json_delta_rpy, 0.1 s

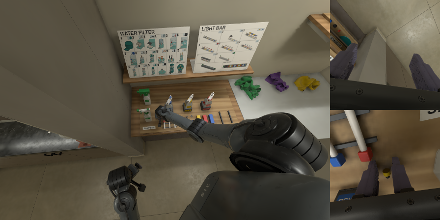R 479 -328 877, 8 -8 -99, 71 70 0, 26. L 310 91 1148, 0 0 -100, 0 100 0, 94. Base. Head -50 65. Camera 199 -47 1886, 28 -33 -90, -77 -64 0

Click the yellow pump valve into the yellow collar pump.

{"right": {"grip": 0.00}}
